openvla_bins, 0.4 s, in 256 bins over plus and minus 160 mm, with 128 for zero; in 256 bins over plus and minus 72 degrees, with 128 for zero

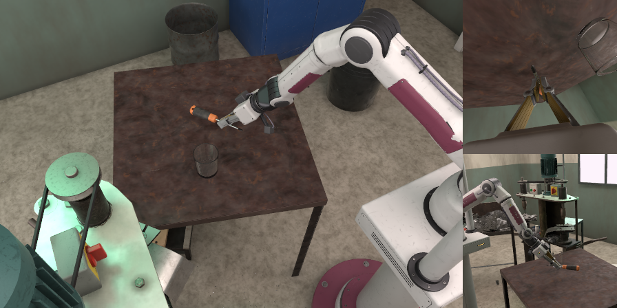R -25 -106 1361, -59 26 77, -51 61 -60, 5. Camera 1107, -1 -59 -81

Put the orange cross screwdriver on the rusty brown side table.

128 142 151 133 129 121 0
